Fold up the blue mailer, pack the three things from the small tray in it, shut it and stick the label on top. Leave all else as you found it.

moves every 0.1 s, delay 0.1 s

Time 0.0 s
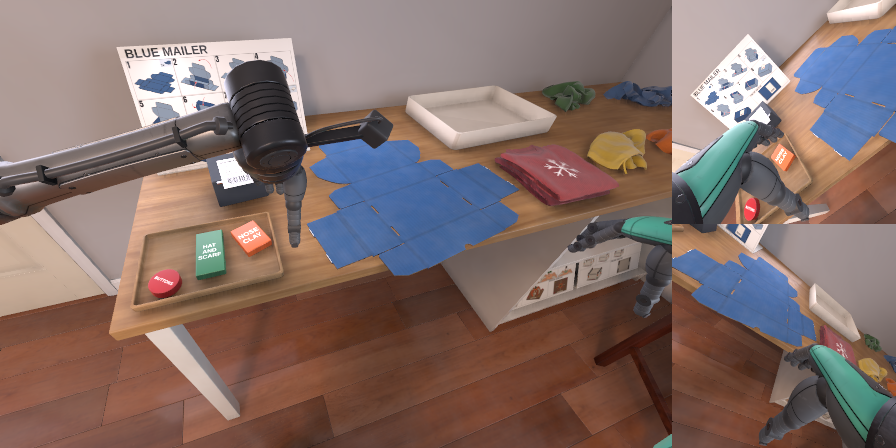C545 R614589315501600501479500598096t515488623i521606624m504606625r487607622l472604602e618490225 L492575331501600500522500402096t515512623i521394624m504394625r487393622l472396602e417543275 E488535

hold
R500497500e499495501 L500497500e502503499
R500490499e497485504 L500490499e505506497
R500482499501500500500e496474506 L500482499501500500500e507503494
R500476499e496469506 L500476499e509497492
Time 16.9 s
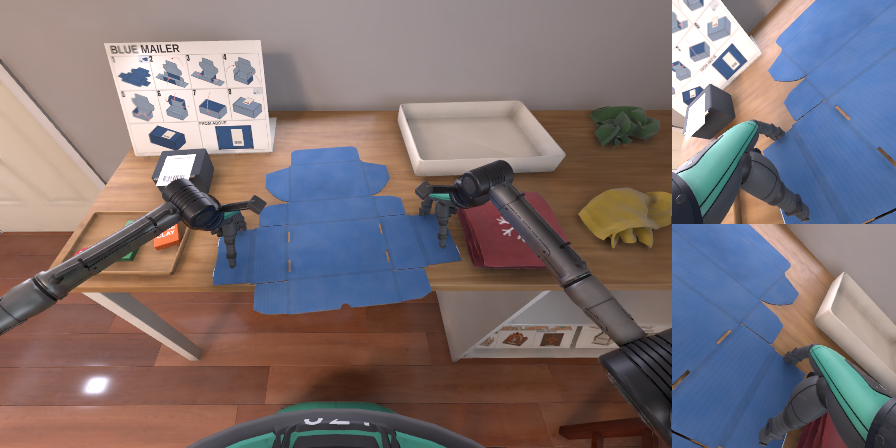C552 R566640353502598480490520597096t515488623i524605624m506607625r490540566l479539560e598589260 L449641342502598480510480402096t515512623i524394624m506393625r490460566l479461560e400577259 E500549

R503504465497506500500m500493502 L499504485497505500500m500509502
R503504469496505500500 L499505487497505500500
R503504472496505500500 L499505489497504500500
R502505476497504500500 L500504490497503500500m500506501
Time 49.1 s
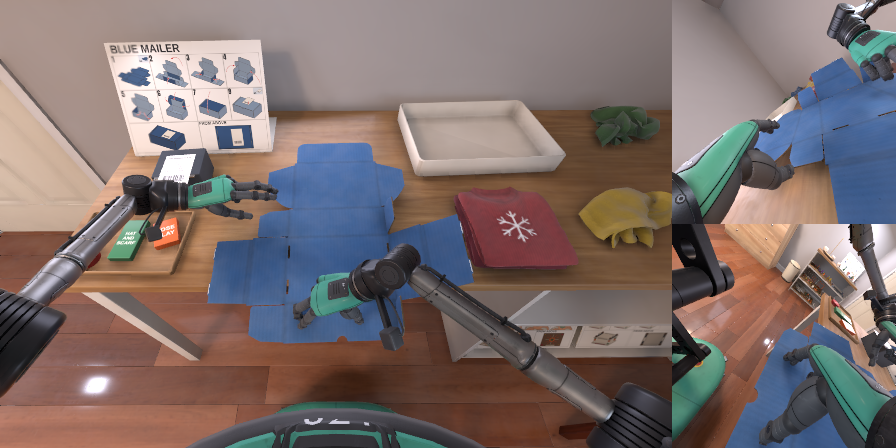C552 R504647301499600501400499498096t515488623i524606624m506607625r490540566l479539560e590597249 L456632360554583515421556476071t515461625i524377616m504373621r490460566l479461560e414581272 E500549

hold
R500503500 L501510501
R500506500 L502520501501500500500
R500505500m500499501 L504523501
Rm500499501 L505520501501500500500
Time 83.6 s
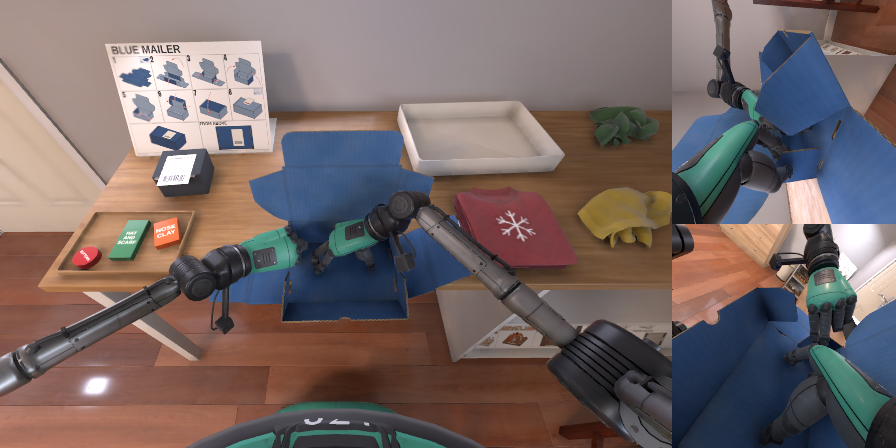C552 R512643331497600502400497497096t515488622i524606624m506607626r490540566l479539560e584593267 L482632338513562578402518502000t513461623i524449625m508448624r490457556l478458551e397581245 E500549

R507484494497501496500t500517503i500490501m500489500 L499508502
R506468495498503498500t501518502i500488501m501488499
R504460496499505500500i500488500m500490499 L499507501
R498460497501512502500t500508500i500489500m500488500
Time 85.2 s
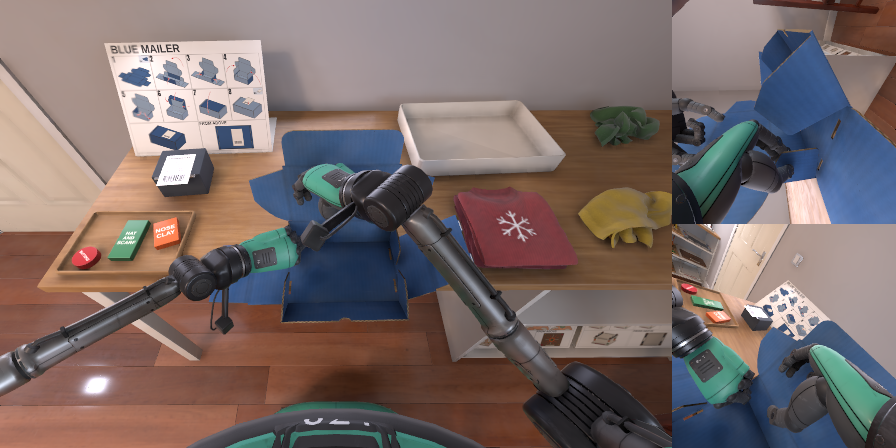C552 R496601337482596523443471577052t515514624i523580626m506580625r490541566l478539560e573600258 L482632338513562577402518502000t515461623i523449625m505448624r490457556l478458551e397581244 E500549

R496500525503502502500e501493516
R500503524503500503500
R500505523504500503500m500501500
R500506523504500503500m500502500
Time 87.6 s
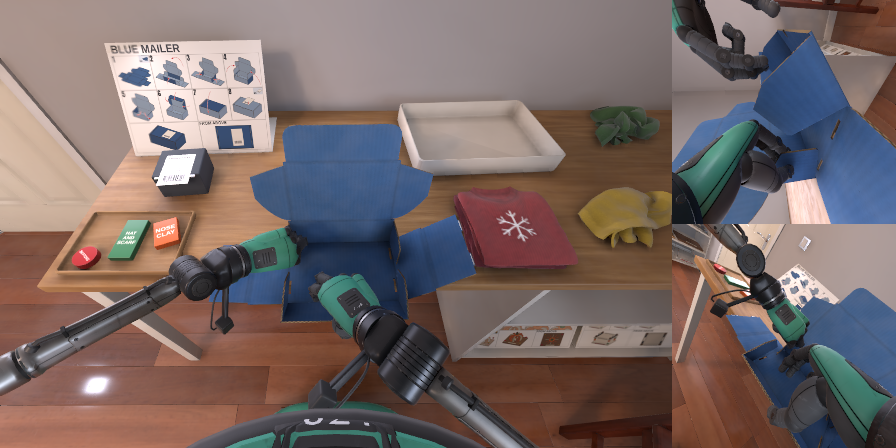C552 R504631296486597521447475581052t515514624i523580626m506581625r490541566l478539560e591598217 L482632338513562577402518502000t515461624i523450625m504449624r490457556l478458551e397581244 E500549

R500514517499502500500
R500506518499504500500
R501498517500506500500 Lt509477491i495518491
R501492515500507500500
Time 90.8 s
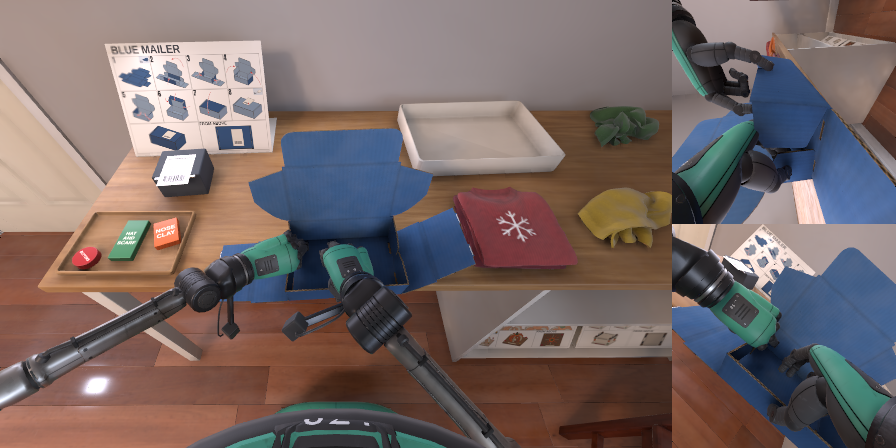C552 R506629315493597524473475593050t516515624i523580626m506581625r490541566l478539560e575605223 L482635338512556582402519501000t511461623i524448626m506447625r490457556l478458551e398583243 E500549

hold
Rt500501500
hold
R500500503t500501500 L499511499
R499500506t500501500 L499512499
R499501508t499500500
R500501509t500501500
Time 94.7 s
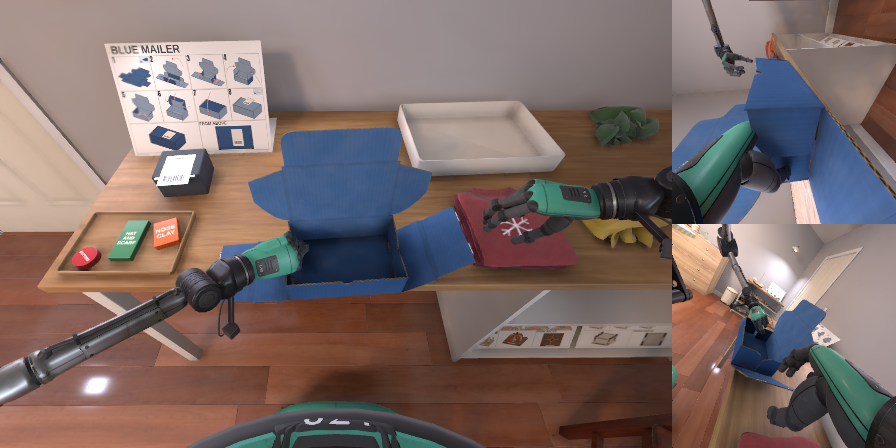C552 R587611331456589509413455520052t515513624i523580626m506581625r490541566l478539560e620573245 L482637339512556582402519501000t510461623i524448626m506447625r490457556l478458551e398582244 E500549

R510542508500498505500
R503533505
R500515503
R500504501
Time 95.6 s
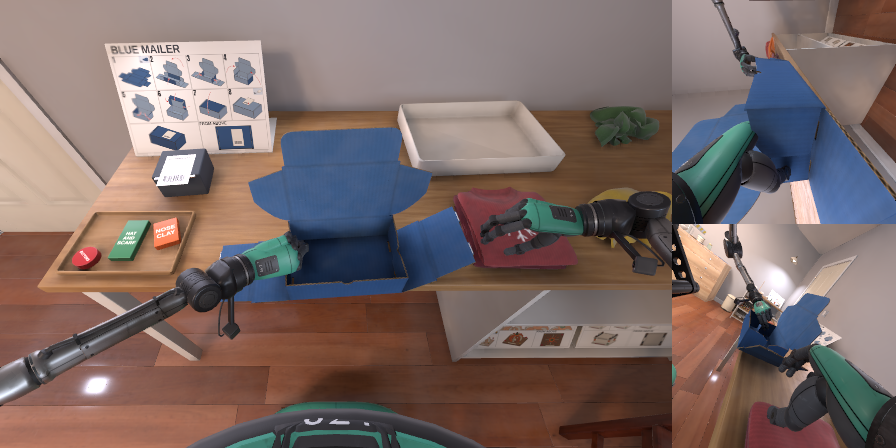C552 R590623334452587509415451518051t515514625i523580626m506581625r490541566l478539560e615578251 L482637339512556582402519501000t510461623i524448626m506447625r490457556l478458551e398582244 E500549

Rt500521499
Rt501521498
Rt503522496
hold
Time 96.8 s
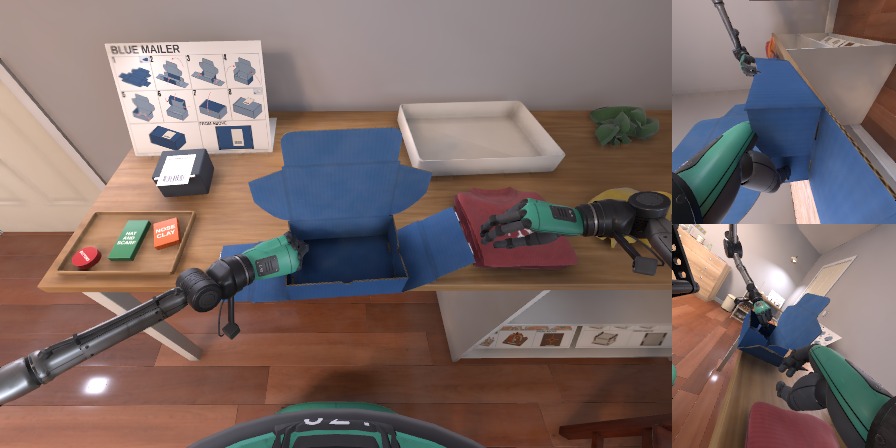C552 R590623334452587509415451518017t517549621i523580626m506581625r490541566l478539560e615578251 L482637339512556582402519501000t510461623i524448626m506447625r490457556l478458551e398582244 E500549

hold
hold
R499502502t500497501i500497500m500496501
R496514505501500501500t498471503i500494499m500494500
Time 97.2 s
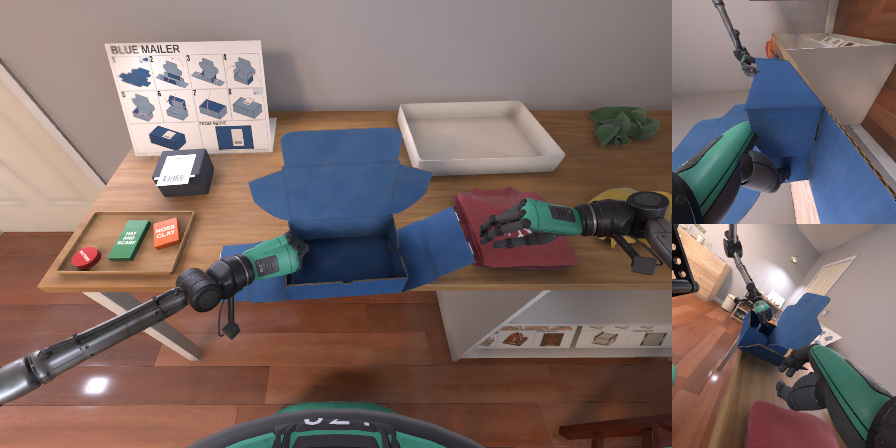C552 R590624334452587509415451518017t517549621i523580626m506581625r490541566l478539560e614579251 L482637339512556582402519501000t510461623i524448626m506447625r490457556l478458551e398582244 E500549

R490525507501499501500t499470503i500500499m501500500
R479521506500498500500t498470502i500503500m500503500
R471507504500496499500t499484500m500504500e495505502
R468497501500494499500t498483501e499502499
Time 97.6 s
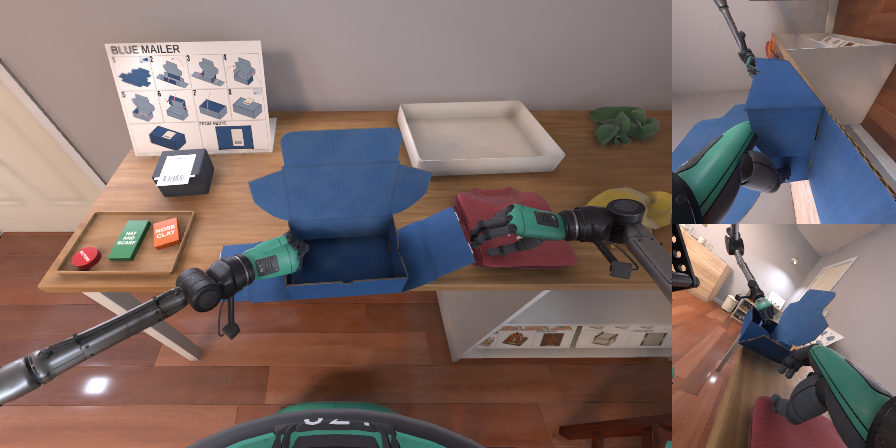C552 R585630336451587509415450516039t516525623i524579625m507580625r490541566l478539560e610582255 L482637339512556582402519501000t510461623i524448626m506447625r490457556l478458551e398582244 E500549

R470487501500493498500t499484501
R472477502500493498500t500492500 L499512499
R472475502500493498500t501500500
R471478503500492497500t500504500
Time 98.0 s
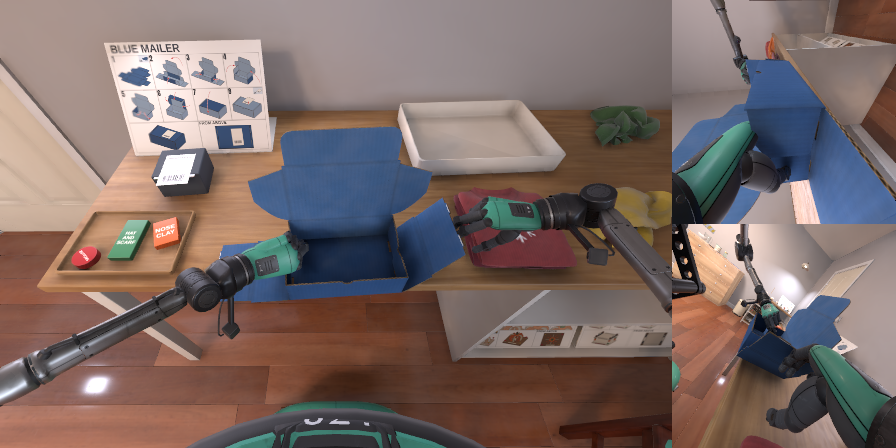C552 R572624336453588504412453507056t515509624i524581626m506580625r490541566l478539560e611581255 L482636339512557582402519501000t510461623i524448626m506447625r490457556l478458551e398582244 E500549

R470480503500491496500t500504500
R471484502499493496500
R473487502499495496500
R476491501500497497500
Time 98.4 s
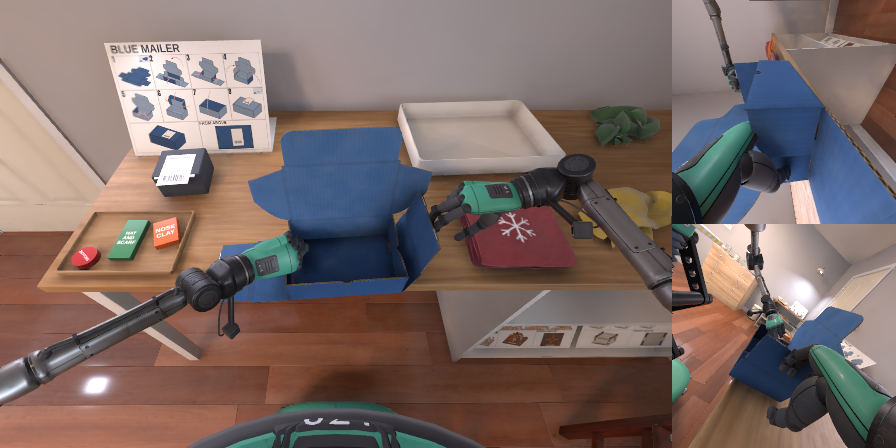C552 R560616336458591499409458497053t515513624i524581626m506580625r490541566l478539560e609580260 L482636339512557582402519501000t510461623i524448626m506447625r490457556l478458551e398582244 E500549

R478493501501498497500
R479497500500499498500m500501500
R479501501500499499500
R479506501m500502500
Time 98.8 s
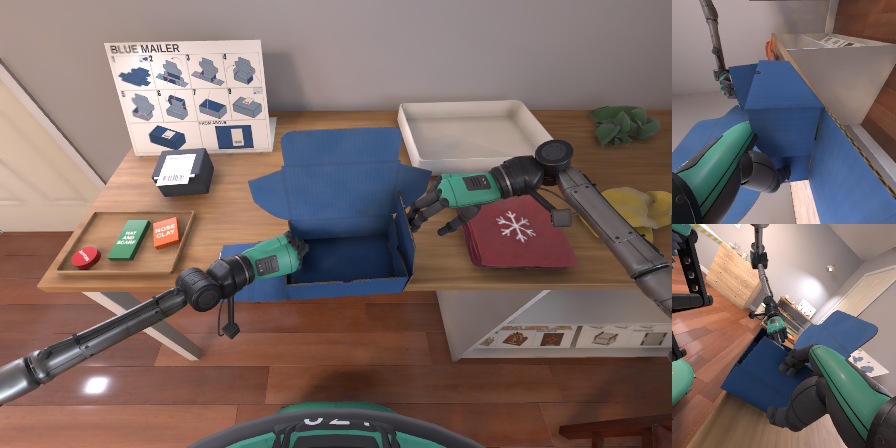C552 R550614335462592498408462494052t515513624i524581626m506579625r490541566l478539560e607581262 L482636339512557582402519501000t510461623i524448626m506447625r490457556l478458551e398582244 E500549

R481510500500500499500
R483514500
R485518500500500498500
R488520500500500493500m500499500
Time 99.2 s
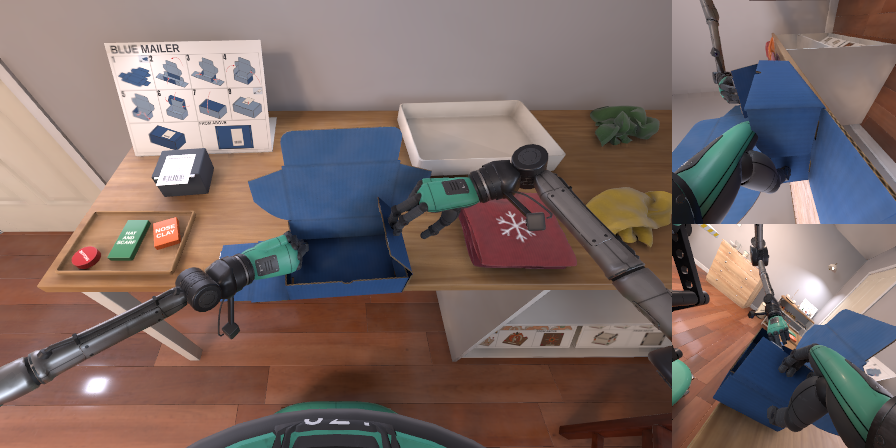C552 R543618335463593498407463494053t515513624i523580625m506581625r490541566l478539560e603584263 L482636339512557582402519501000t510461623i524448626m506447625r490457556l478458551e398582244 E500549

R491521501501500487500
R493519501501500480500
R495517501502500475500
R496514501502500472500
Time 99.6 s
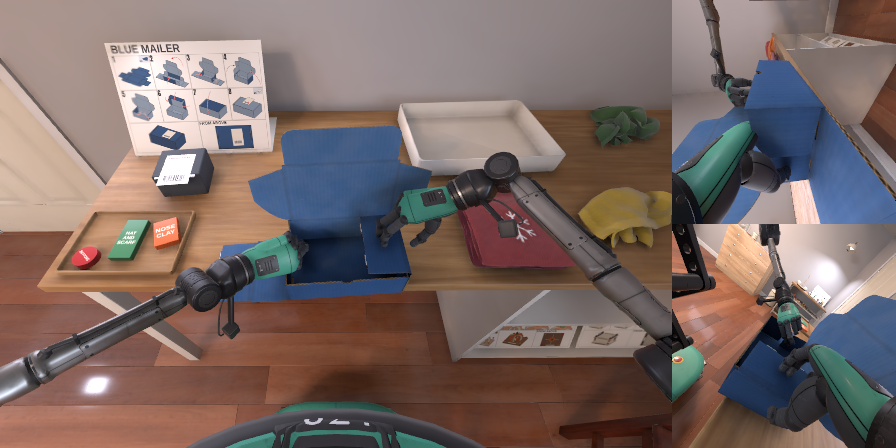C552 R540626335484599499401484494053t515513624i523581626m506581625r490541566l478539560e602582266 L482636339512556582402519501000t510461623i524448626m506447625r490457556l478458551e398582244 E500549

R496512501502500471500
R497510501502500471500m500500501
R498509502502500473500
R499505502501500483500
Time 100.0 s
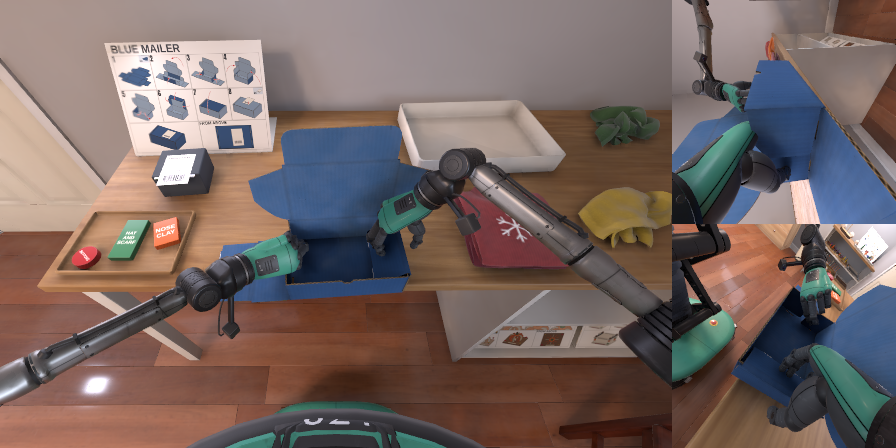C552 R540630335526597502404526494053t515513624i523581626m506581625r490541566l478539560e598580274 L482636339512557582402519501000t510461623i524448626m506447625r490457556l478458551e398582244 E500549

L500512498
R502501501500500499500 L500512498
Rm500498500
hold
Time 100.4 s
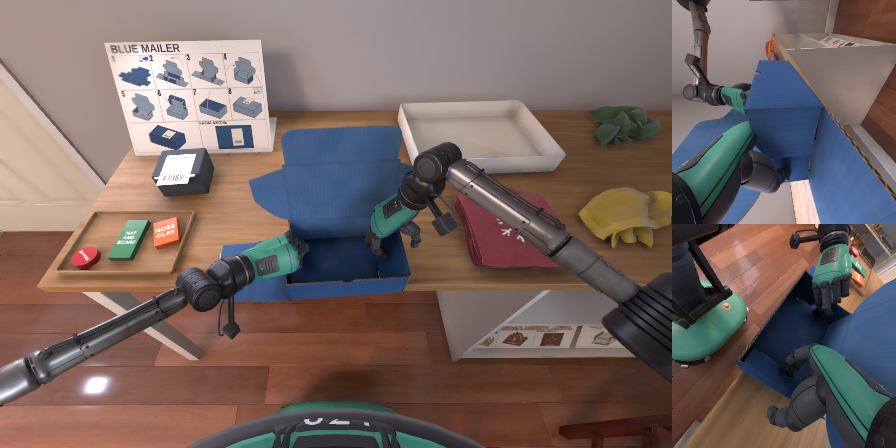C552 R540631335535594503407535494053t515513624i523581626m506582626r490541566l478539560e597579275 L482636339512557582402519501000t510461623i524448626m506447625r490457556l478458551e398582244 E500549

Ri500499500
R500501501t500504500i501500500m500499500
R500503501t500510500i501500500
R499504501499500499500t500512500i500500499
R499504501t500511500i499500500
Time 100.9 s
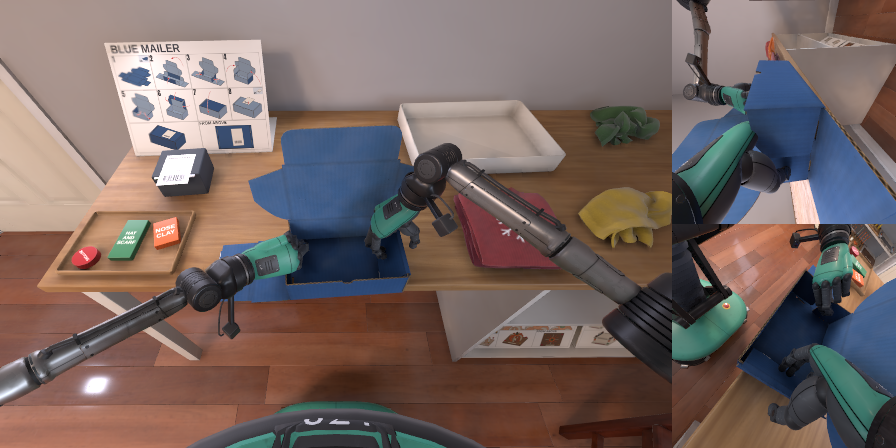C552 R540632335536593502407536494045t515521624i524581625m506582625r490541566l478539560e596580275 L482636339512557582402519501000t510461623i524448626m506447625r490457556l478458551e398582244 E500549

R499504501500500499500t500510500
R500504501t500502500i500499500m500499500
R500504501500500499500t500502499i500495500m500496499r500500499l501500499
R500504502i500496500r500500498l501500498
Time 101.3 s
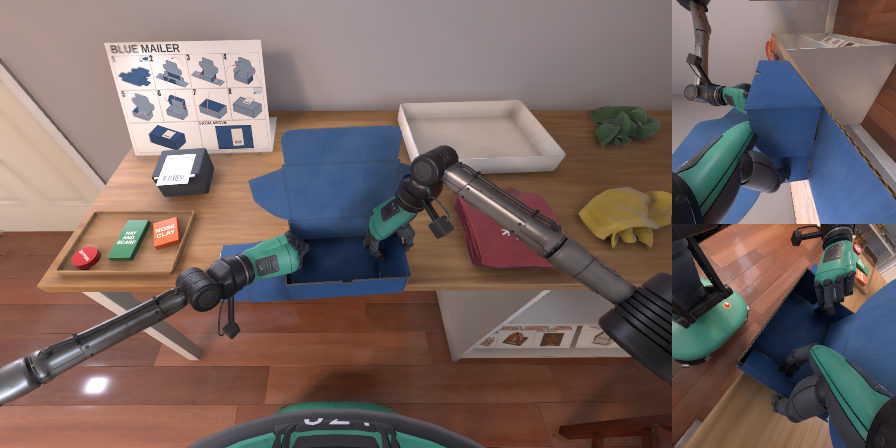C552 R540633335536593503407536494038t515528624i524580625m506581625r490541566l479539559e596580275 L482636339512557582402519501000t510461623i524448626m506447625r490457556l478458551e398582244 E500549

R499504502r500500497
R500502501t500503499i500496500m500496500l500500498
hold
Rm500496500
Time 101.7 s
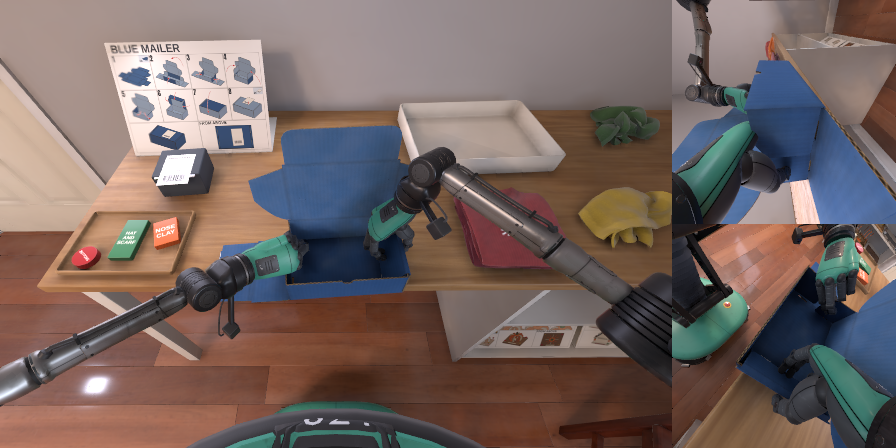C552 R540633335537593503407537494032t515530623i524577625m507578625r490541563l479539557e596580275 L482636339512557582402519501000t510461623i524448626m506447625r490457556l478458551e398582244 E500549

Ri500497500
Rt500502500
hold
Ri500497500m500497500
R501501501t501503500
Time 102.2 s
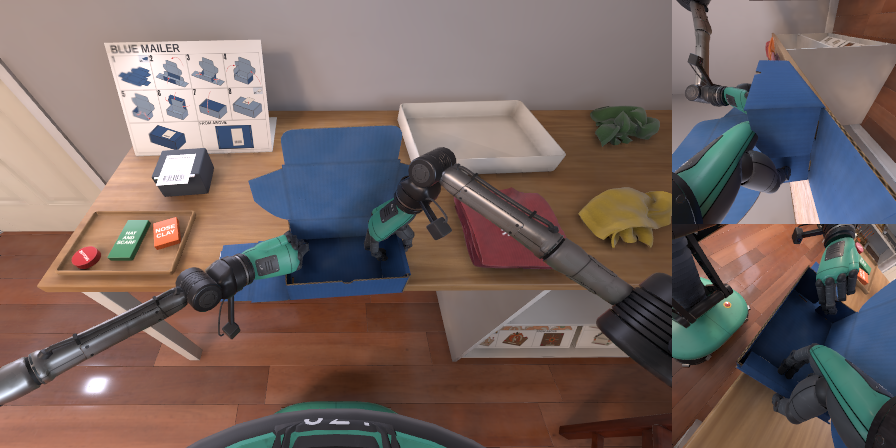C552 R540634335537593503407537494031t515531623i524576626m507577625r490541563l479539557e596580275 L482636339512557582402519501000t510461623i524448626m506447625r490457556l478458551e398582244 E500549

Ri500496499m500496499
R501501501
R502501501t500503499i500496499m500496499
Rt500504499m500496500r500500499
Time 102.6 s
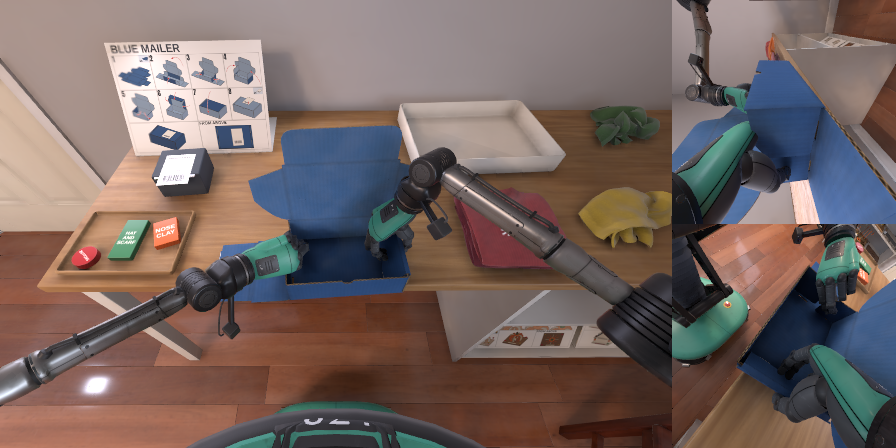C552 R540634335537593503407537494028t515532623i524574625m507575625r490541563l479539557e596580275 L482636339512557582402519501000t510461623i524448626m506447625r490457556l478458551e398582244 E500549

Rt500502499m500497500
R501501500t500502500
Rt500503499i499497500m500496499
R502501501l500500499
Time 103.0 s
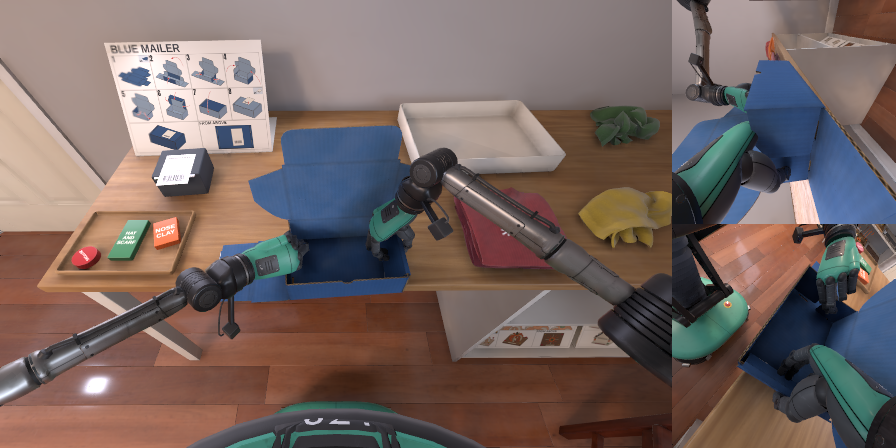C552 R540634335537593503407537494026t515533623i524573625m507574625r490540562l479539557e596580274 L482636339512557582402519501000t510461623i524448626m506447625r490457556l478458551e398582244 E500549

R502501501t500504499i500496500
Rm499496499
R502502501i500496499
Rt501505499i499495499m499495499r499501499
R503502501t501506498m500494499l500501499
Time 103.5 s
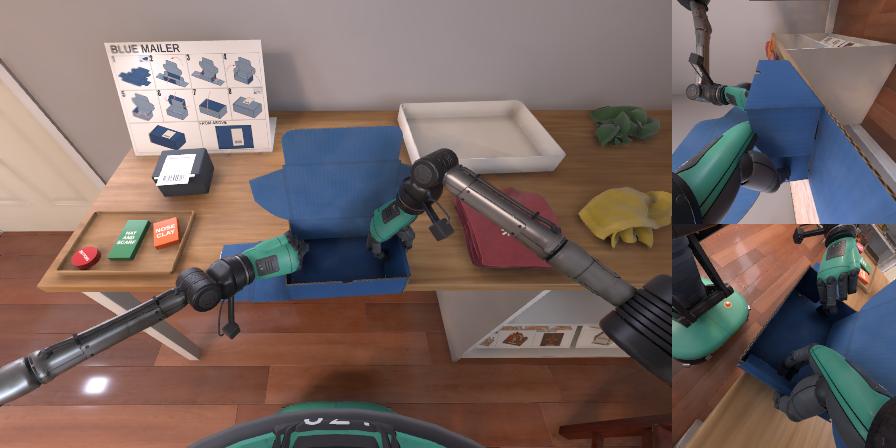C552 R540634334536593503407537494024t515534623i524572625m506574625r490541562l479539556e596580274 L482636339512557582402519501000t510461623i524448626m506447625r490457556l478458551e398582244 E500549

R503502501500500500500t501507498
Rt501508498i500494499m500493499r500500499
Rt501508498i500493499m500493498
Rt501509497m500492498
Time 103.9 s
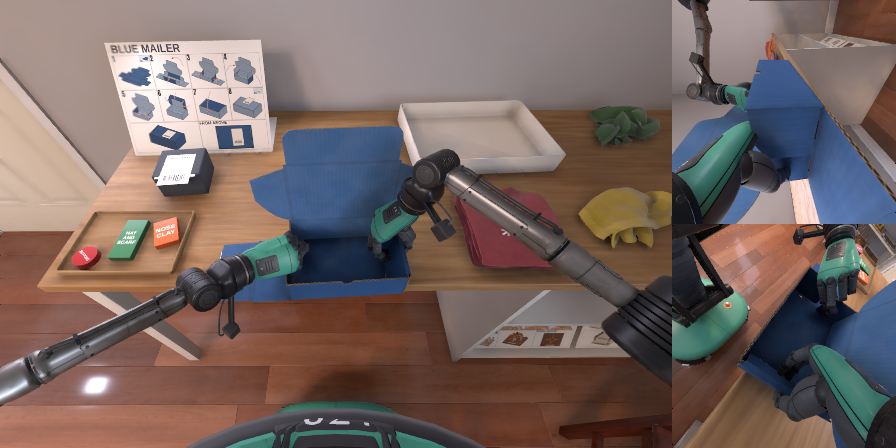C552 R541634334536593503407536494023t516535623i524572625m507574625r490541561l478540555e597580274 L482637339512557582402519501000t510461623i524449625m506447625r490457556l478458551e398582244 E500549

Rt501510497i499492499m500491498
Rt501511496r500501499l501500499
Rt501512495i499491498m499490497
Rt501514495
Ri499491498m499489497r500500499l500500499
Rt501516494i499491498
hold
Rt502518493i499490497m500488496r500501499
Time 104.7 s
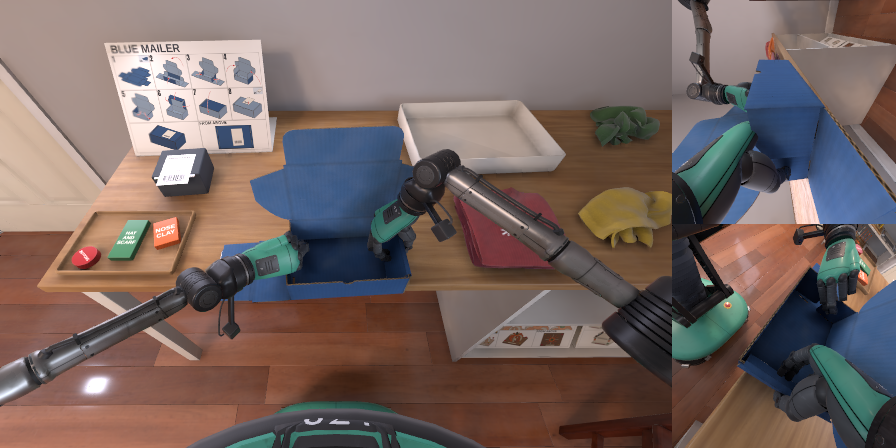C552 R541634334536593503407536494022t515535623i523571625m506573625r490542559l478540553e597580274 L482637339512557582402519501000t510461623i524449625m506447625r490457556l478458551e398582244 E500549

hold
Rt502520492i499488497m500487496r500501499l500501499
Rt502521492m500486496r500500499
Rt502522491i499487498
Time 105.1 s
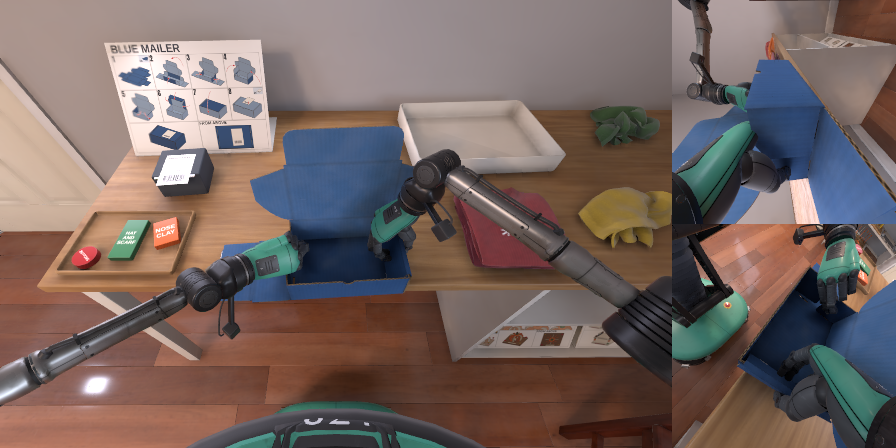C552 R541634334536593503407536494021t515536623i524571625m506573625r490542558l478541553e597580274 L482637339512557581402519501000t510461623i524449625m506447625r490457556l478458551e398582244 E500549

Rt502523490i499487497m499485495r500500499l500500499
Rt502524490i498486497m499484495r500500499
Rt503525489i498486496
Rt503526488i498486496m499485494r500501499
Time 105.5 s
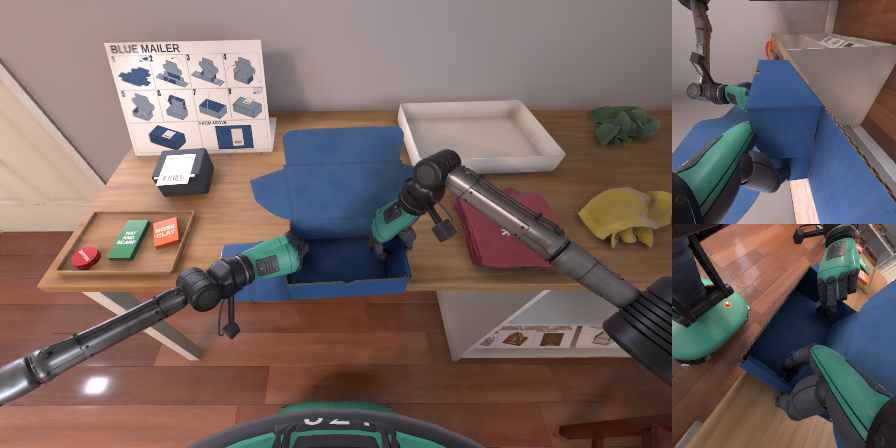C552 R541634334536593503407536494016t515538622i523568625m506569624r490542557l478541552e597580274 L482637339512557582402519501000t510461623i524449625m506447625r490457556l478458551e398582244 E500549

hold
hold
R498501501t503523490i499489497m500490497r499500499l500501499
hold
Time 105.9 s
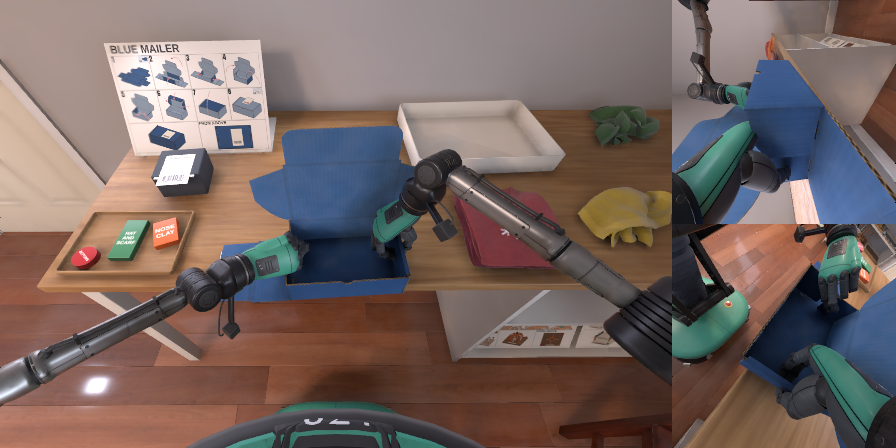C552 R542634335536593503407537494007t515542621i523563624m506564622r490543557l478541552e597580274 L482637339512557582402519501000t510461623i524449625m506447625r490457556l478458551e398582244 E500549

Rt503522490m500491498
Rt503523489i499489497m500490497
R498502501
R500505501t503524488m500490496
R501507501499500500500t502525488i499489496m500489496
R501509501
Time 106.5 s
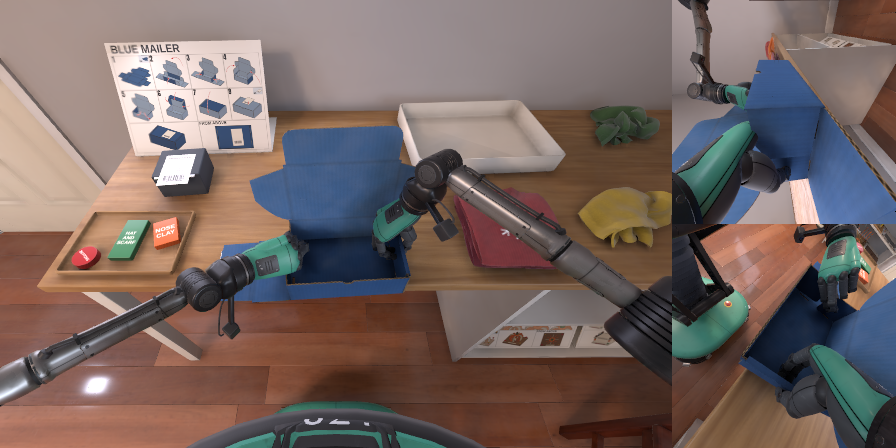C552 R542634335536593503407536494006t516542622i523563624m506563623r489543556l478542551e597580274 L482637339512557582402519501000t510461623i524449625m506447625r490457556l478458551e398582244 E500549

R501511501
R501512500 L499513499
R502512500499500500500t504526488i498489497m499490497
R502511501499500503500
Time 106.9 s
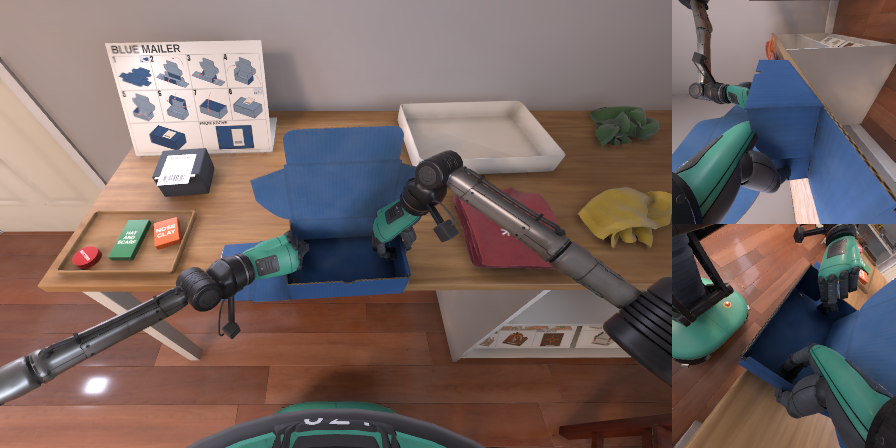C552 R542635335535594503407535494006t515540622i523561623m507562622r489543556l478542551e597580274 L482637339512557582402519501000t510461623i524449625m506447625r490457556l478458551e398582245 E500549

R503511501498500507500
R504510501498500512500e508501491
R504510501498500516500 L500513499
R504510501498500519500
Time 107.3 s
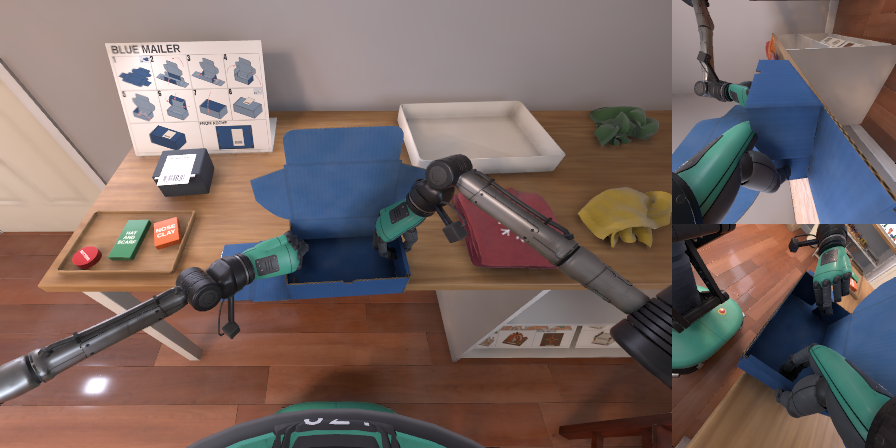C552 R542635335521598502402521494005t515540623i523559623m506559622r489544556l478542551e600581271 L482637339512557581402519501000t510461623i524449625m506447625r490457556l478458551e398582245 E500549

R505511501497501520500t504528486
R505512500497501520500
R505513500496502518500
R505514500496502514500
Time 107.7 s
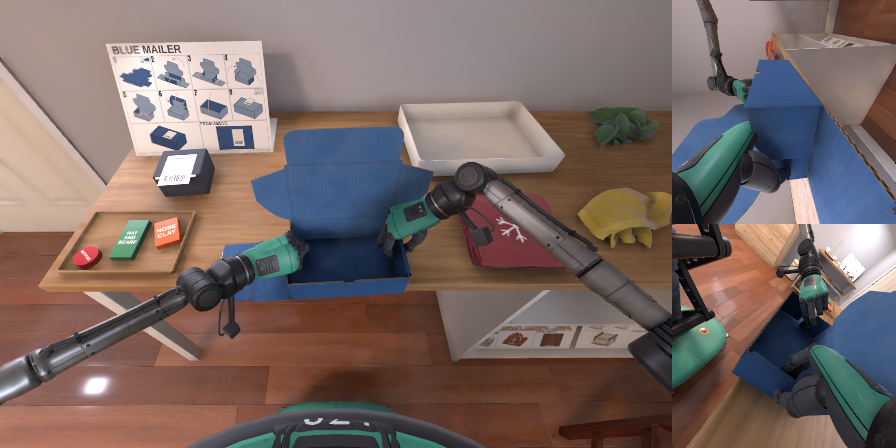C552 R541635335495600502400495492005t515537624i522557623m506557622r489545557l478542551e603583266 L482637339512557582402519501000t510461623i524449625m506447625r490457556l478458551e398582245 E500549

R504515500496502510500r501499499
hold
Rr500499499
hold
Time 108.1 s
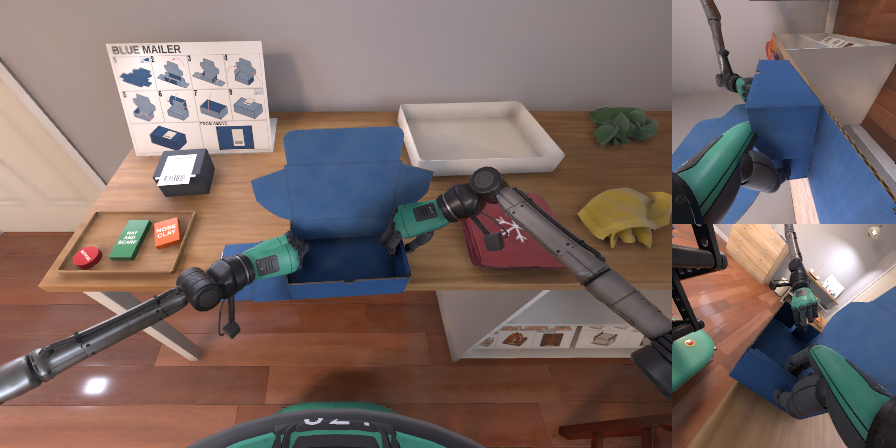C552 R542634336485599502402485491005t516537624i522557623m506557622r490546559l478542551e603583265 L482637339512557582402519501000t510461623i524449625m506447625r490457556l478458551e398582246 E500549

hold
R502515500r500499499
R502516500
R502517500
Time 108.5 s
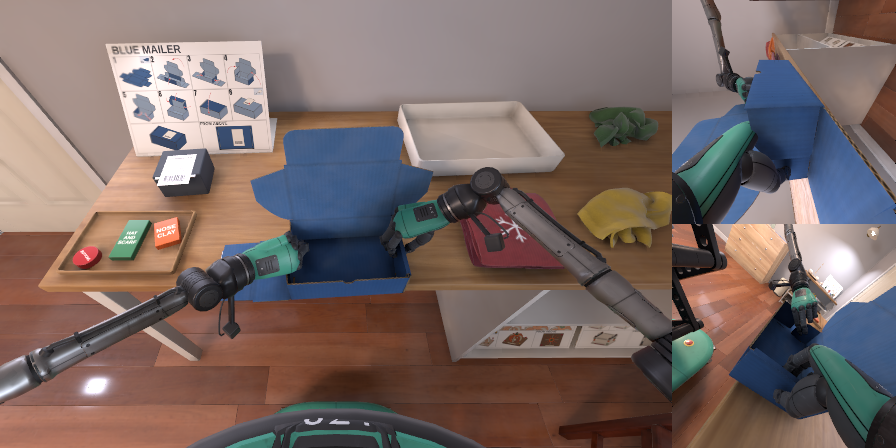C552 R542634336484599503402485491005t516538623i522557623m506558622r489546559l478542551e603584265 L482637339512557582402519501000t510461623i524449625m506447625r490457556l478458551e398582246 E500549

R502518500
hold
hold
R502518500 L500514499
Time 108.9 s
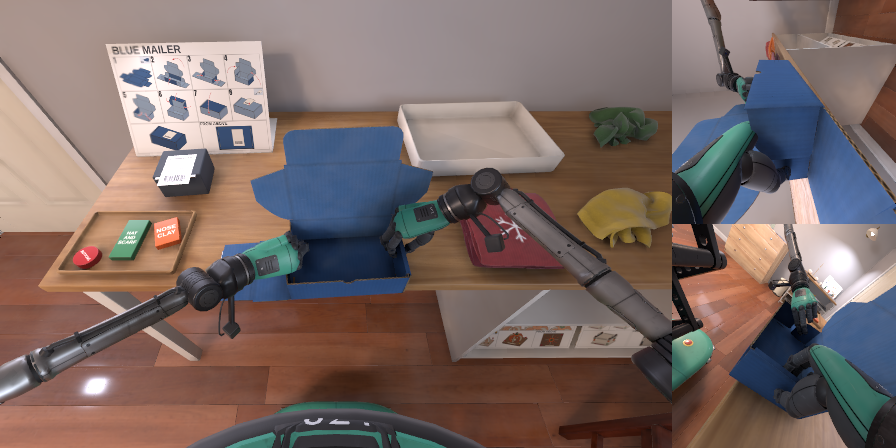C552 R542634336484599503402484492005t516538623i522557623m506558622r489546560l478542551e603584265 L482637340512557582402519501000t510461623i524449625m506447625r490457556l478458551e398582246 E500549

hold
hold
Rr501498499 L501515499499500502500t506488496i498508497m500505497
L501516499498500502500t507481493i497511496m500508496
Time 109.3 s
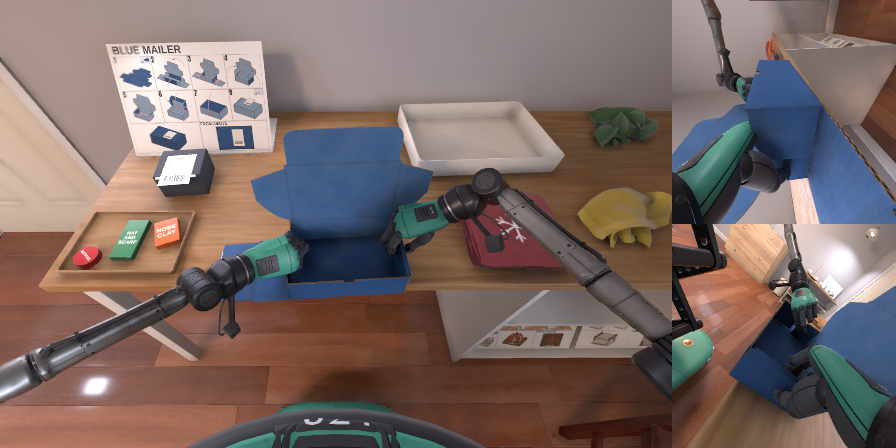C552 R542634336484599503402484492005t516538623i522558623m506558622r489546560l478542551e603584265 L482637340512557581402519501000t510461623i524449625m506447625r490457556l478458551e399582246 E500549

L502515498499500501500t508480492i497512495m499509495
L503515499
R501518500 L504515499
L504514499
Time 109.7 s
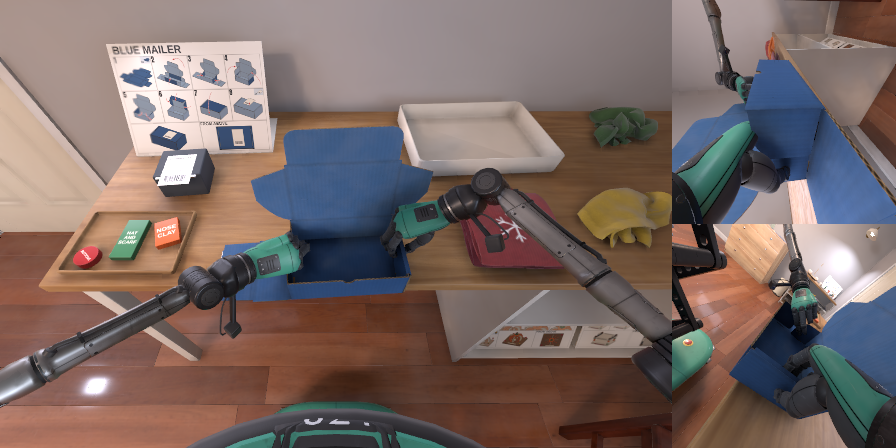C552 R542634336484599503402484491005t516538623i522558623m506558622r489546560l478542551e603584265 L483637340512558580402519500000t509461623i525449625m505448624r490457556l478458551e400584245 E500549

hold
hold
hold
L501502503499500500500
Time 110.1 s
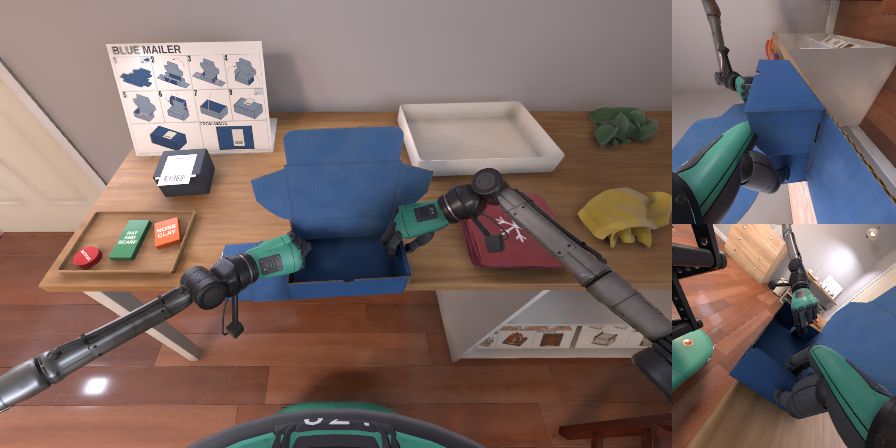C552 R542634336484599503402484492005t516538623i522558623m506558622r489546560l478542551e603584265 L484637340511558580402519500000t509461623i525449625m505448624r490457556l478458551e400584245 E500549

hold
hold
hold
hold
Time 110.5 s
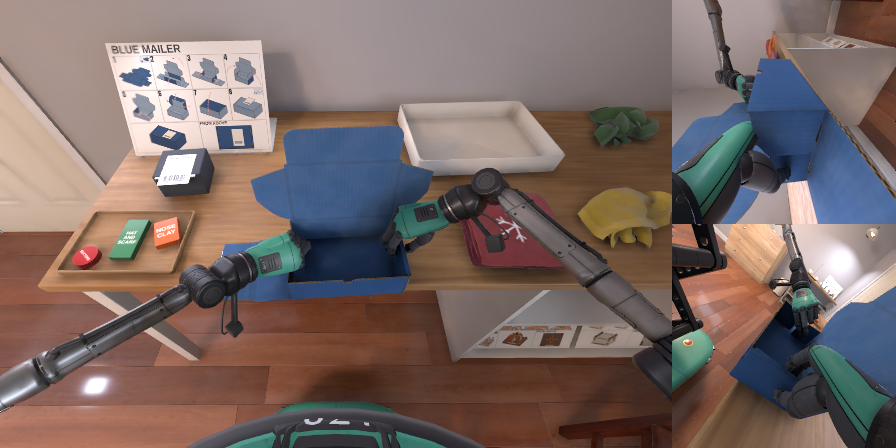C552 R542634336484599503402484491005t516539623i522558623m506558622r489546560l478542551e603584264 L483637340511559580402520499000t510461623i525449625m505448624r490457556l478458551e400584244 E500549

L501501503
L501501503499500500500
hold
hold
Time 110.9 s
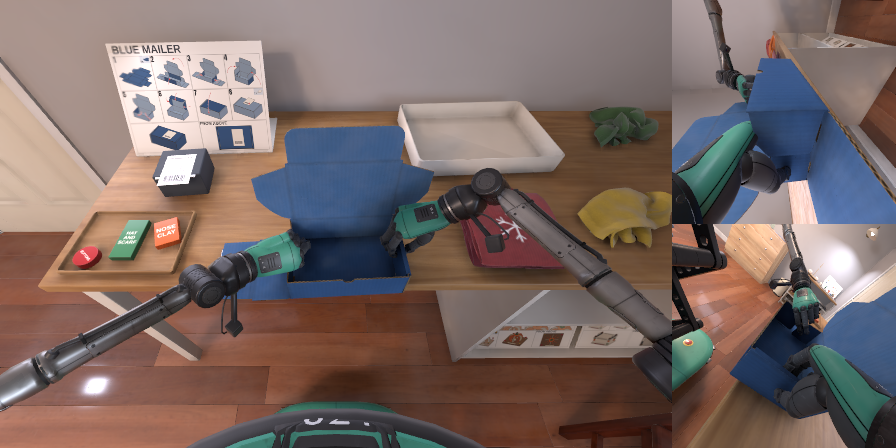C552 R542635336484599503402484492004t516539623i522558623m506558622r489546560l478542551e603584264 L483636340511559580402520499000t510461623i525449625m505448624r490457556l478458551e400584244 E500549

L501504501t505483494i496509496m500507496
L502509499500501501500t502494498i499503499m500503499
L503514497500502502500t500501500i500499500m500499500
L502514497t501501500i501499500m500499500
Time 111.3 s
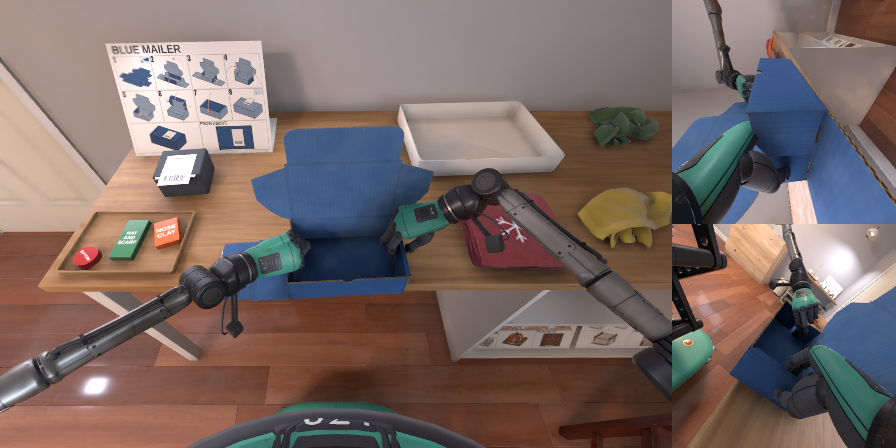C552 R542635336484599503402484491004t516539623i522558623m506558622r489546560l478542551e603584264 L484637340512558581402520500000t508462623i524449626m505448624r490457556l478458551e400584245 E500549

L501513498500501502500t502501500i500498500m500498500
Lt502501500i500498500m500497500
R501518500r500499499 Lt502504500i501492501m500494500r500500501l500500501
L499511499t504512501i501483501m500489501r500500503l501502503
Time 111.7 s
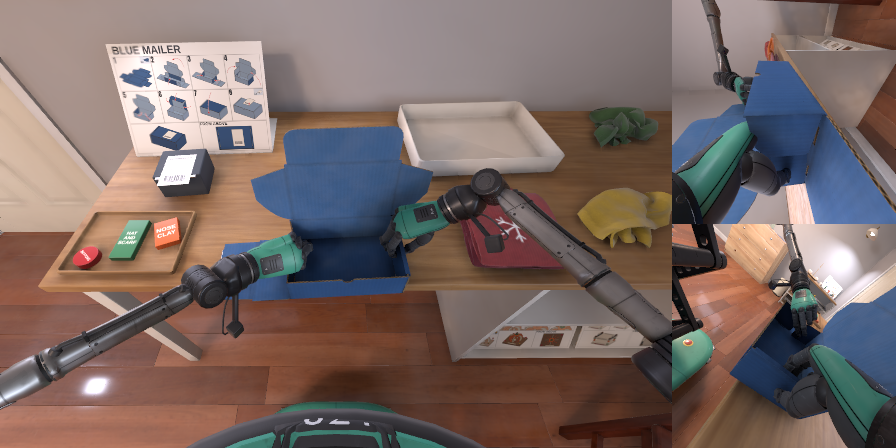C552 R542635336484599503402484491004t516539623i522558623m506558622r489546560l478542551e602584265 L484638339512560579402519500004t509464623i525446626m505445624r490457556l478458551e400584246 E500549

L499511499503500501500t505517501i499485500m501484501r500501503l501503504
R501518500 Lt504519501i499483499m501481501r500502507l500501503
Lt502518500i498483499m501481500r500501504l500501502
Lt501517500i499482499m501482500r500500504l500500502
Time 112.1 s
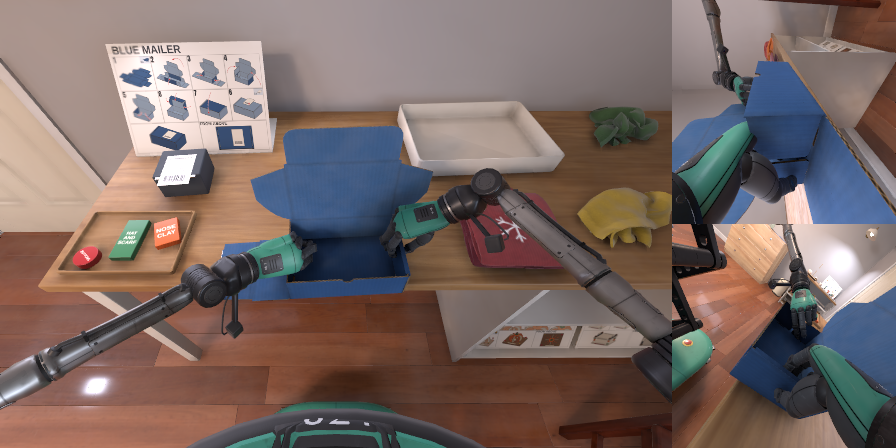C552 R542635336484599503402484492004t516539623i522558623m506558622r489547560l478542551e602584265 L484638339512561578402519500040t514482624i525427626m506427626r490459561l478460555e400584245 E500549

Lt501510500r500500502
Lr500500502l500500502
Li500498500r500500502
Lr500500502l501500502
